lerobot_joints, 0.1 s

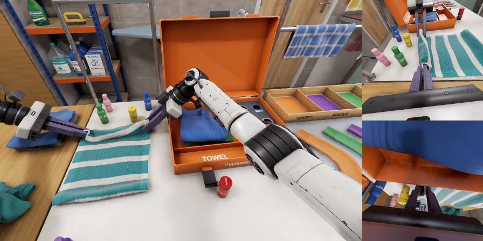R joints 66 -5 -34 33 -110 78 110, 621 84 829, 1 70 -71, -100 0 -1, 25. L joints 59 29 -4 31 70 -102 83, 601 307 830, 12 -78 -61, -99 -15 -1, 6. Torso joints 292. Base. Head -5 42. Camera 153 -7 1268, 74 -7 -67, -9 -100 0
{"right_j1.pos": 65.8, "right_j2.pos": -5.0, "right_j3.pos": -34.3, "right_j4.pos": 33.4, "right_j5.pos": -109.7, "right_j6.pos": 77.7, "right_j7.pos": 109.9, "right_grip.pos": 20, "left_j1.pos": 59.2, "left_j2.pos": 28.7, "left_j3.pos": -4.1, "left_j4.pos": 30.9, "left_j5.pos": 69.7, "left_j6.pos": -102.3, "left_j7.pos": 83.3, "left_grip.pos": 5, "t1.pos": 292.1, "forward.pos": 0.0, "left.pos": 0.0, "turn_left.pos": 0.0, "pan.pos": -5.0, "tilt.pos": 42.1}

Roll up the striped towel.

{"right_j1.pos": 65.7, "right_j2.pos": -4.8, "right_j3.pos": -34.3, "right_j4.pos": 33.6, "right_j5.pos": -109.6, "right_j6.pos": 77.8, "right_j7.pos": 109.9, "right_grip.pos": 20, "left_j1.pos": 59.2, "left_j2.pos": 28.7, "left_j3.pos": -4.1, "left_j4.pos": 31.0, "left_j5.pos": 69.7, "left_j6.pos": -102.3, "left_j7.pos": 83.3, "left_grip.pos": 5, "t1.pos": 292.1, "forward.pos": -0.1, "left.pos": -0.1, "turn_left.pos": 0.0, "pan.pos": -5.0, "tilt.pos": 42.0}
